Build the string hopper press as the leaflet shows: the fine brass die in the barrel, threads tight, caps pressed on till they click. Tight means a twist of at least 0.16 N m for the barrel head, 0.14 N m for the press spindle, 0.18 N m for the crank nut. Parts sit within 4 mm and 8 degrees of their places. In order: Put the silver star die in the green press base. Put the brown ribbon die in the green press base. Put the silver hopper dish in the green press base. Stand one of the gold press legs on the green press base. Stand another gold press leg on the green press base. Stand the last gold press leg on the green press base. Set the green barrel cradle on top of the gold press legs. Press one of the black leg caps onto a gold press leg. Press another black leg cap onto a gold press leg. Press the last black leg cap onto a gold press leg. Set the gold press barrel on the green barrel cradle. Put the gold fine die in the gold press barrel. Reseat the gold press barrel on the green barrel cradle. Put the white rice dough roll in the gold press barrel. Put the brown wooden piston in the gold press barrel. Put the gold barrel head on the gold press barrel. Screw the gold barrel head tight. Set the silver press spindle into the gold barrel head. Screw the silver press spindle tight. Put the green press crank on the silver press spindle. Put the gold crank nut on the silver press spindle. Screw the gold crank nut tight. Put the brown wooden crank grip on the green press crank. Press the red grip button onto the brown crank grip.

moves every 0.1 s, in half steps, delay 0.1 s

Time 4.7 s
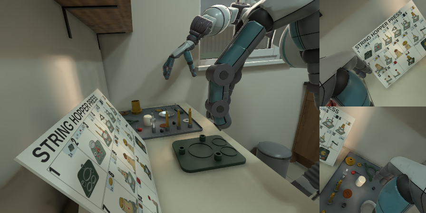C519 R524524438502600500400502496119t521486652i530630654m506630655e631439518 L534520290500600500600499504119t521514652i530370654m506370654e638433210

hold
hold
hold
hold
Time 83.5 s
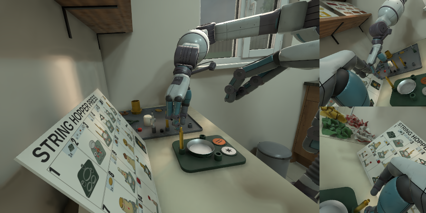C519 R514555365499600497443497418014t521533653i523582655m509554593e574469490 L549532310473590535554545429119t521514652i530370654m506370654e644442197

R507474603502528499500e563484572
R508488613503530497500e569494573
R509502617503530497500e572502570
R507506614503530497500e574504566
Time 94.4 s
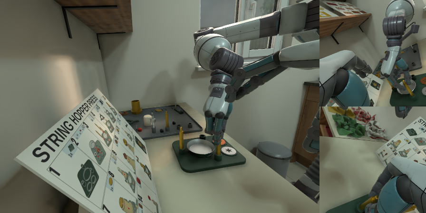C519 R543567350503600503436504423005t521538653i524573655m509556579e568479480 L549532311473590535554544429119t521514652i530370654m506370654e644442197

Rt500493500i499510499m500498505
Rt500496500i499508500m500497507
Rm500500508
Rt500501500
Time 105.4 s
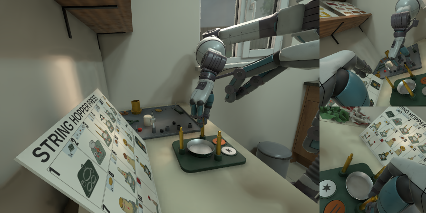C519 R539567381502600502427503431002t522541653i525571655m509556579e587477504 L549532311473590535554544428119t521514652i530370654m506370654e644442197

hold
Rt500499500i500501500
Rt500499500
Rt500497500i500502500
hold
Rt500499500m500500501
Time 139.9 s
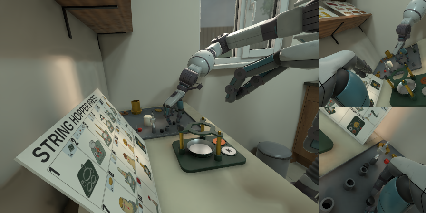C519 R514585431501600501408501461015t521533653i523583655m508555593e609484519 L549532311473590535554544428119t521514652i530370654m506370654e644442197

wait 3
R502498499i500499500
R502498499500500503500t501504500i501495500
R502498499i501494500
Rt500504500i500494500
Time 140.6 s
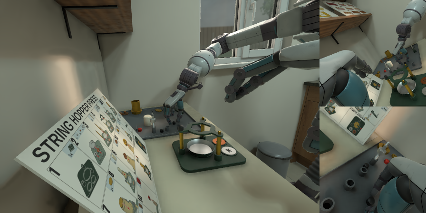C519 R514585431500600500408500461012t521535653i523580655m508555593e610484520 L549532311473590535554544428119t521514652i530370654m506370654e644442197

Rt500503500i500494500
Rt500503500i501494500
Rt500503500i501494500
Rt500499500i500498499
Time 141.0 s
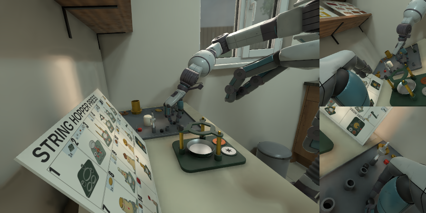C519 R514584431500600500408500461006t522538653i524574655m508555593e610484520 L549531311473590535554544428119t521514652i530370654m506370654e644442197

Rt500504499i501494498m500500498
R501500502t501510497i502489496m500499496
Rt501515496i502487496
Rm500500496
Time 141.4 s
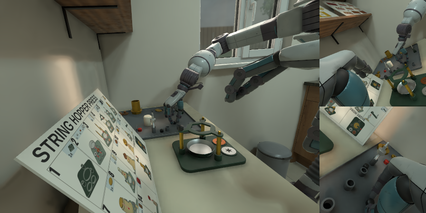C519 R514584431500600500408500461004t521539653i524571655m508554590e610484520 L549532311473590535554544428119t521514652i530370654m506370654e644442197

Ri502487496m500500496
Rm500500496
Rt502513496m500500496
R500500500m500500496
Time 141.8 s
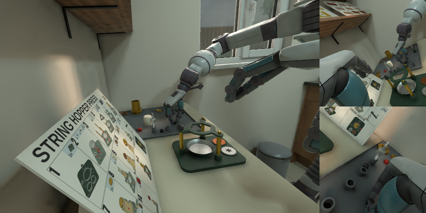C519 R514584431500600500408500461003t521539653i524571655m508554586e610484520 L549531311473590535554544429119t521514652i530370654m506370654e644442197

R500488500
R502474496m500500496
R505460482500498500500
R514454464500496500500
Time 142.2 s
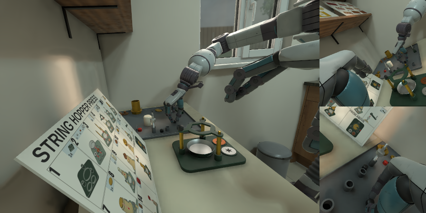C519 R514581431500600501408500461003t521539653i524571655m508554581e611483520 L549531311473590535554544428119t521514652i530370654m506370654e644442197

R519446443500496500500m500501498
R526444429502494499500e478484490
R529440418502494499500e470482484
R531438414499494498500e466482479
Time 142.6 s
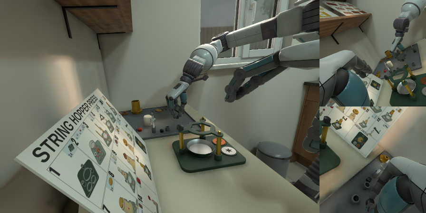C519 R519570418500600501410500457003t521539653i524571655m508555579e607480518 L549532311473590535554544428119t521514652i530370654m506370654e644442197

R531434411499494498500
R533440410500494500500
R533444407500494500500
R535452403500492500500e443486459
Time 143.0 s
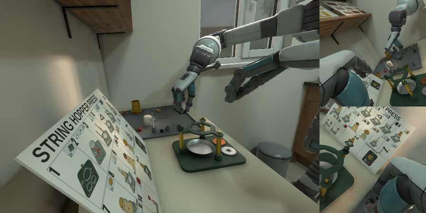C519 R526556400499600500411499454003t521539653i524571655m508555579e598478513 L549532311473590535554544428119t521514652i530370654m506370654e644442197

R538470398502492499500e433492447
R538486395502494499500e429500440
R537496393499494498500e429508434
R538498395499494498500t503513497i502488496e431510430
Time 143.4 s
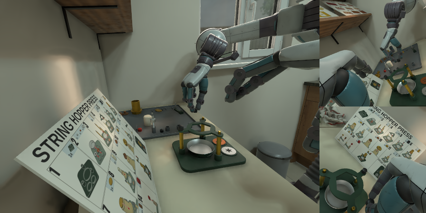C519 R534551379500600501414500450003t521539653i524571655m508555579e584477501 L549532311473590535554544428119t521514652i530370654m506370654e644442197

R536502402500494500500e435514429
R533500410500494500500e442512431
R529504424500494500500e452512439
R523508438e462512448
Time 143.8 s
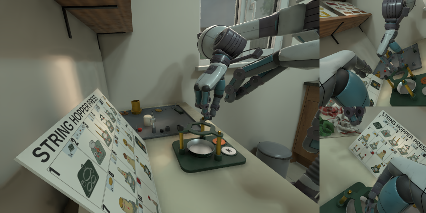C519 R541551359500600501416501446003t522539653i525571655m508555579e572479486 L549532311473590535554544428119t521514652i530370654m506370654e644442197

R516518457498498501500e476516463
R509522476
R505520493
R502504499
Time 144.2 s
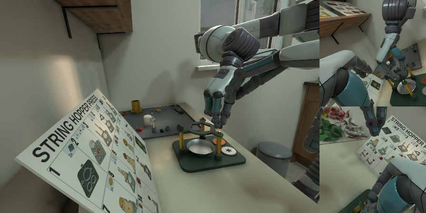C519 R544555351500600501417500445003t522539653i525571655m508555579e568483481 L549532310473590535554544428119t521514652i530370654m506370654e644442197

hold
hold
R499500498
R496502498
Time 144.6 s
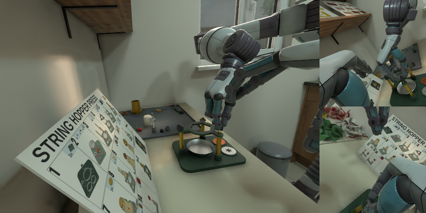C519 R544555351499600500417500445003t522539653i525571655m508555579e568483481 L549531311473590535554544428119t521514652i530370654m506370654e644442197

R496502498500500497500
R496502498
R499502498
R500506500
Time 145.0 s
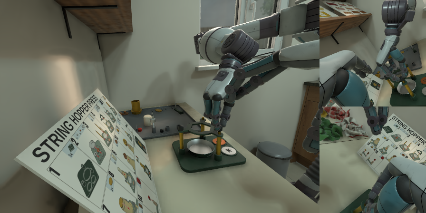C519 R543555350501600500417501445003t522539653i525571655m508555579e568483480 L549532311473590535554544428119t521514652i530370654m506370654e644442197

R501508502
R500510500
R500510500
R500510500
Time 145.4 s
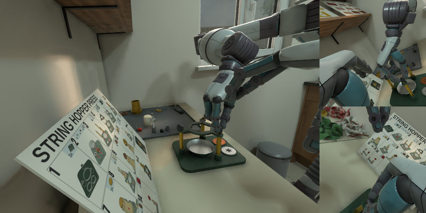C519 R543557350501600500417501445003t522539653i525571655m508555579e568484480 L549532311473590535554544428119t521514652i530370654m506370654e644442197

R500508500
R500506500
hold
hold
R500506500t503521493i503481493
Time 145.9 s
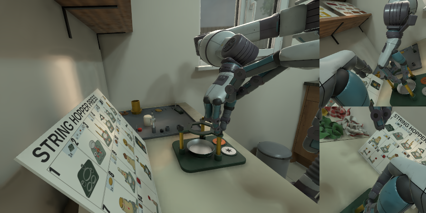C519 R543558350501600500417501445004t522539653i525571655m508555579e568485480 L549531311473590535554544428119t521514652i530370654m506370654e644442197

R500508500t504527490i504475489
R498512501
R498514501t504528490i505473489
R498518501i505474489
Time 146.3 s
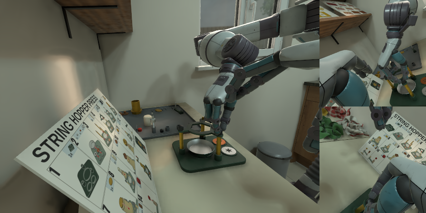C519 R543558350500600500417501445003t522540653i524571655m508555579e568485480 L549531311473590535554544428119t521514652i530370654m506370654e644442197

R498520501
R498524501
R498526501t502527490i505472488
R500526503
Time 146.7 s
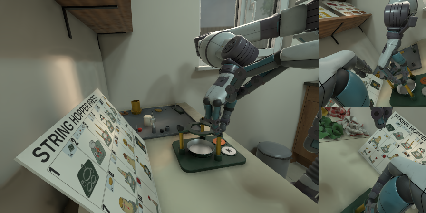C519 R543559350500600500417500445003t522540653i524571655m509555579e568486480 L550531311473590535554544428119t521514652i530370654m506370654e644442197

hold
hold
hold
hold
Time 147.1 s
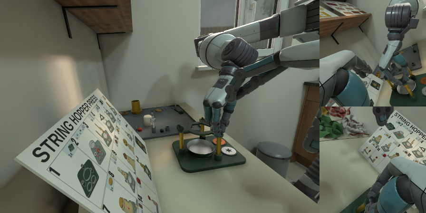C519 R543560350500600500417500445002t521541653i527570655m508555579e568487480 L550531311473590535554544428119t521514652i530370654m506370654e644442197

hold
hold
R498508501t503519494i501480492
R498504501t501506499i500494498
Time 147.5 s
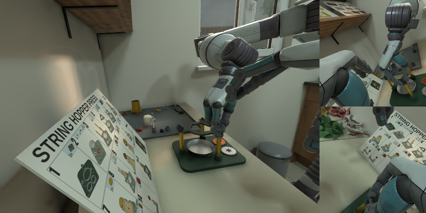C519 R543560350500600500417500445002t520541652i527570655m508555579e568487480 L549532311473590535554544428119t521514652i530370654m506370654e644442197

R498504501t501500500i501500500
R498502501500500500500t501500500i501501500e500492500
R498490501500502500500t501500500i501501500
R498474504500506500500t500500499
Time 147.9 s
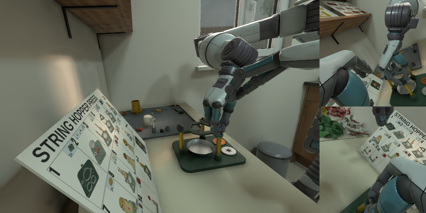C519 R543560351500600500417500445005t520538653i526573655m508555579e568485480 L549531311473590535554544428119t521514652i530370654m506370654e644442197

R489462515500514500500t500497499i500502499
R477458531500524500500t500493499i498509499m500499505
R464466550500532500500t500494501i497510500m500500507e511478522
R453476562500536500500t501497501m500500507e517482528
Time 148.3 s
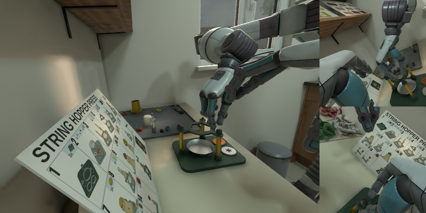C519 R540552355500600500410500456012t520534652i526578654m508555581e570482483 L549531310473590535554545429119t521514652i530370654m506370654e644442197

R447488570500538500500t501500501i498503500m500500508e519490528
R447492570501538502500m500500507
R447500570503538500500i499500500m500499505
R446502569503538500500m500500503
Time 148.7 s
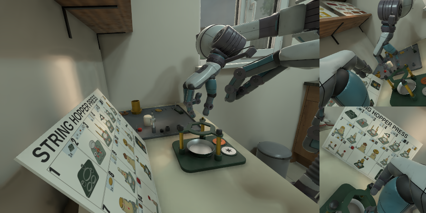C519 R529550369500600500402500482016t521533653i523583655m509554591e574481489 L549532311473590535554544429119t521514652i530370654m506370654e644442197

R447506570500538500500e516498518
R447510570500538500500
R447510570501538502500
R447512570503536500500
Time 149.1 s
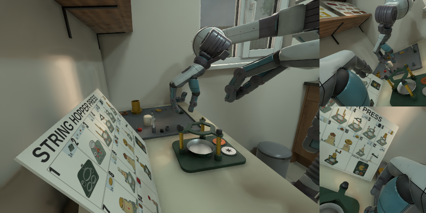C519 R518551384500600499400501509015t521533653i523583655m509554593e577481493 L549531311473590535554545429119t521514652i530370654m506370654e644442197

R447514570503536500500e505502506
R446514569501538502500e503500503
R446512569501538502500e501504502
R450514568501538502500e500508500
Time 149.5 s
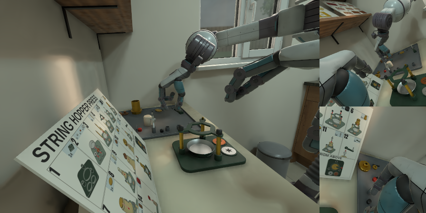C519 R506553399500600500407500536015t521533653i523583655m509554593e578482494 L549531311473590535554544429119t521514652i530370654m506370654e644442197

R456528559501538502500e496514493
R464544547501538502500e491522484
R478564527501536502500e483536472
R489580509502536499500e477544464
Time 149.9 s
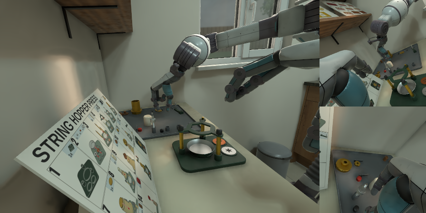C519 R498560410500600500420500560015t521533653i523583655m509554593e577486492 L549531311473590535554544428119t521514652i530370654m506370654e644442197

R497578500502532499500e478544463
R500566497501528502500e482538468
R502552499501520502500e489530475
R502542499501512502500e491524481
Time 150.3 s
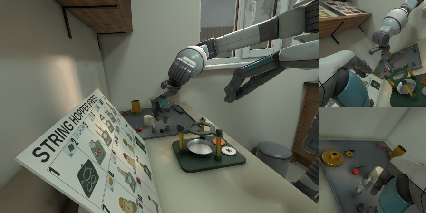C519 R497575411500600500435500576015t521533653i523583655m509554593e573495485 L549532310473590535554544428119t521514652i530370654m506370654e644442197

R500520500
R502510499500502500500
hold
R500500500
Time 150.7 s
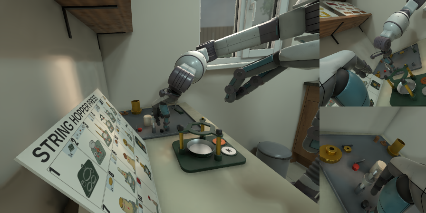C519 R497579411500600500438500579015t521533653i523583655m509554593e573496484 L549531311473590535554544428119t521514652i530370654m506370654e644442197

R500500500
R499502498
R497504497
R496506495
R496506495
